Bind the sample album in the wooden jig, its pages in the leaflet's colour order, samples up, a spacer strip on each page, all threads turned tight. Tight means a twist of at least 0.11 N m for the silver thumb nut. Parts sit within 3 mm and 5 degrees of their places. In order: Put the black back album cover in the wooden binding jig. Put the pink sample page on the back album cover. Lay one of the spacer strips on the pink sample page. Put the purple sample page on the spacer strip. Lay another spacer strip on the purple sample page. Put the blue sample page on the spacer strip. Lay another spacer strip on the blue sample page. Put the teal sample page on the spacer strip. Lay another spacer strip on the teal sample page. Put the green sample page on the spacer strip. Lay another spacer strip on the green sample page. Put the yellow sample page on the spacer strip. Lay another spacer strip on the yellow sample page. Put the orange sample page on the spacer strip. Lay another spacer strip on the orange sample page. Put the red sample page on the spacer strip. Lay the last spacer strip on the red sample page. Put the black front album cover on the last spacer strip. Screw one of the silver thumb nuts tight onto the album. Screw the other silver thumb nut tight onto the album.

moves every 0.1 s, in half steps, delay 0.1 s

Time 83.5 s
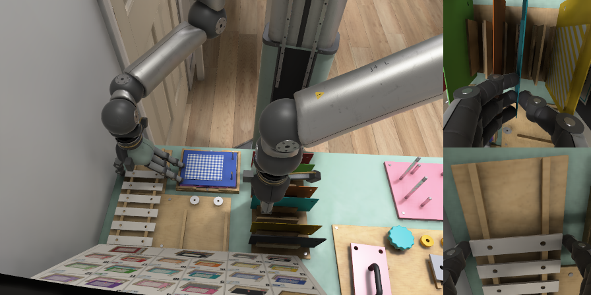C554 R441692365502600500600498494110t500434646i523600631m500562647r477603629e485623438 L518668335501599517493517402000t500509645i523493646m500493647r477493646e579555327

Rt500504499m500498499
Rt500502500m500497500 Li500508497m500509496
Rt500508502i500500499m500485502r500499501 Lt500486493
Rt500515503i500497503m500474502r500496504
Rt500518502i500494505m500473501r500492506
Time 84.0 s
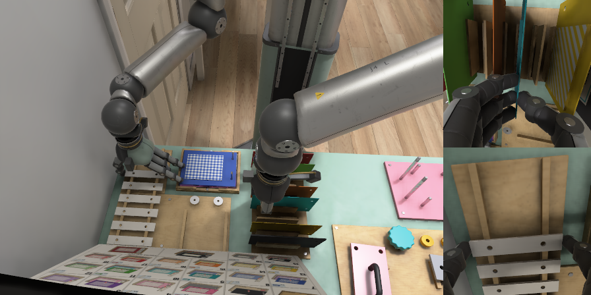C554 R441692365502600500600498494106t500436645i523599632m500559647r477601630e485623438 L517668335501599517493517402000t500508644i523494646m500494646r477494646e579555327

Ri500493505m500475501r500492506 L503498500
Rt500516502i500492506m500478501r500494505
R501498501t500514502m500480501r500493505 L503498500
Rt500512502i500493504m500482501r500493504
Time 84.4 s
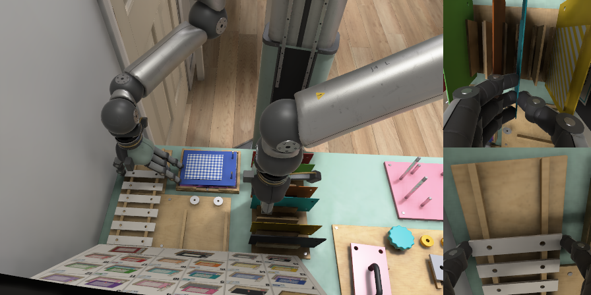C554 R441692365502600500600498494104t500437645i523593637m500559647r477594636e486623438 L518668335501599517493517402000t500508644i523494646m500494646r477494646e579555327

Rt500511501i500494504m500484501r500494504
Rt500510501i500495503m500486501r500493504
Rt500509501i500494504m500487501r500493504
Rt500508501i500496502m500488501r500494503
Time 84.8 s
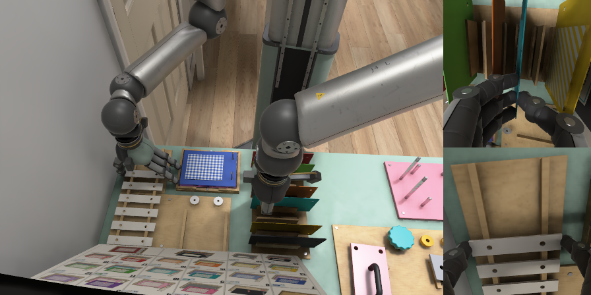C554 R441692365502600500600498494105t500437645i523588641m500559647r477587641e486623438 L518668335501599517493517402000t500508644i523494646m500494646r477494646e579555327

R503492503t500507501m500489501r500495502 L503492500
R503478503m500490501r500496502 L501482499
R513460501499508501500i500498501 L501460493506500500500
R531446502499520501500t500510502i500497501m500485502 L501434487513500498500
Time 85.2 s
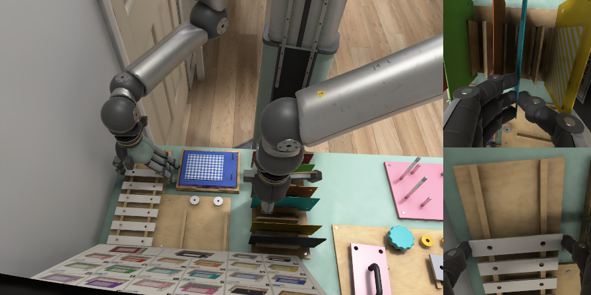C554 R441689365502600500600498493105t500437645i523584643m500560647r477580644e489623437 L518665335501598518493518402000t500508644i523494646m500494646r477494646e580553326

R555452503500542500500t500515502m500476501 L501412482518502498500e498446493
R575472505503566500500t500520502i500497501m500470500 L502400480518502498500
R586486505501578499500i500497501m500470500r500499500 L497396477516496501500
R586492505500578500500t500520502m500470500 L488408475510486507500
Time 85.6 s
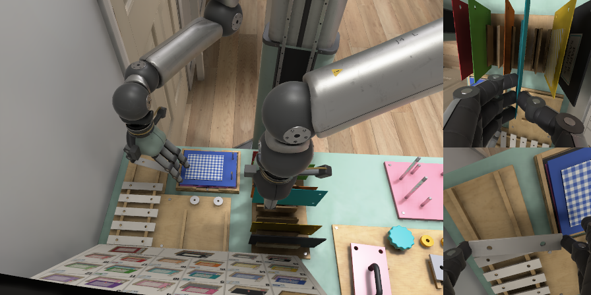C554 R454681365501600500590499456104t500437645i523580644m500559647r477579645e497623445 L517645330502596529492529405000t500508644i523494646m500494646r477494646e581541324

R589492505500578500500r500499500 L478428468512476514500
R591492506500574500500m500471500 L471454464515466519500
R591492503499568499500 L468470461516460524500
R589492502499564499500t500518502m500472500 L466474460516458526500
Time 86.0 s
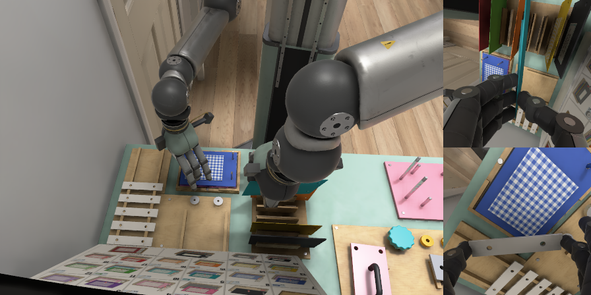C554 R473679366500600499552499414104t500437645i523578644m500559647r477578645e493622456 L511632323484592537508538408000t500508644i523494646m500494646r477494646e590540323

R589490505500560497500 L467476463516458526500
R588490506500556497500m500473501 L471478467515464522500
R581492505500546500500 L478482477510472518500
R569494502500536500500t500517502m500474501 L486488486506482511500
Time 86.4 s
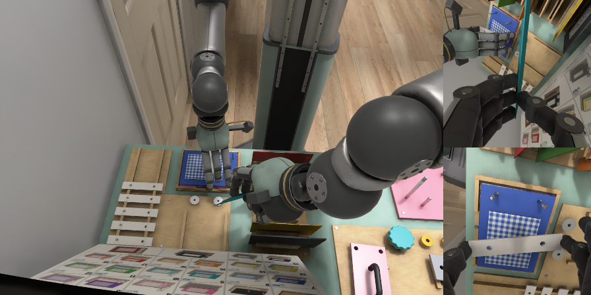C554 R493678367499600499510499400104t500437645i523578644m500559647r477578645e484621458 L504627314458582539526552418000t500508644i523494646m500494646r477494646e599547323

R550504503500524497500 L491494495503490506500
R526516502500512497500 L496496499
R509518503
hold
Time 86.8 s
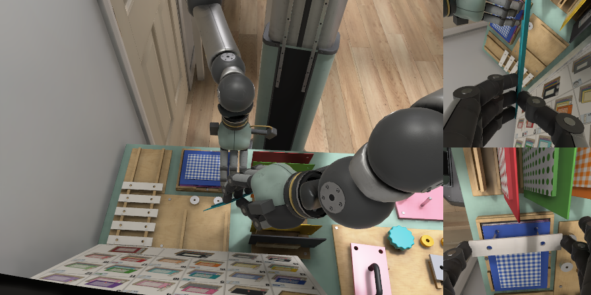C554 R502680367499600499494499400104t500437645i523578644m500559647r477578645e482622456 L502626313452579537529554421000t500508644i523494646m500494646r477494646e600548323

hold
hold
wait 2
R499500501 L499498504
hold
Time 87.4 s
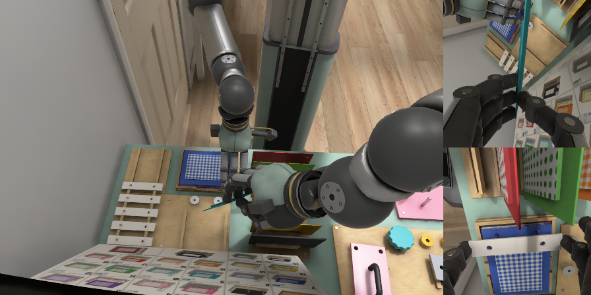C554 R502680367500600499495499400104t500437645i523578644m500559647r477578645e483622457 L502626313452579537529554421000t500508644i523494646m500494646r477494646e600548323

hold
hold
R496500502499502501500
R493504502
R496504502500502500500
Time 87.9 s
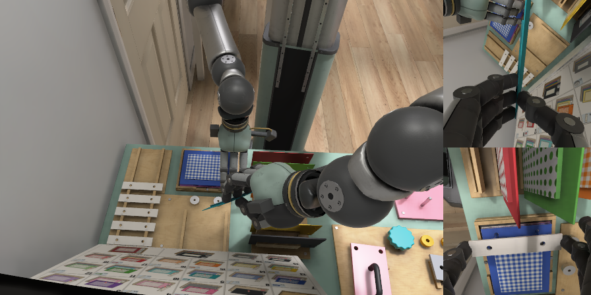C554 R501681367499600499494499400104t500437645i523578644m500559647r477578645e482621457 L502626313452579537529554421000t500508644i523494646m500494646r477494646e600548323

R499504501
hold
hold
R501500501
